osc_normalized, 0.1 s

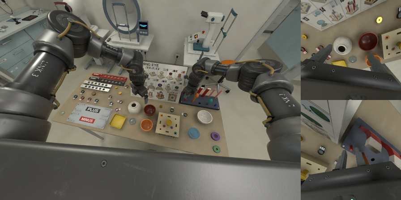R 600 -249 934, 0 0 -100, 63 -78 0, 26. L 515 105 1007, 0 0 -100, -67 -75 -1, 110. Base. Camera 120 5 1585, 54 4 -84, 7 -100 0

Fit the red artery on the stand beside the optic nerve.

[0.000, 0.000, -0.066, 0.000, 0.000, 0.000, 0.54, 0.000, 0.000, 0.000, 0.000, 0.000, 0.000, -1.00, 0.000, 0.000, 0.000]
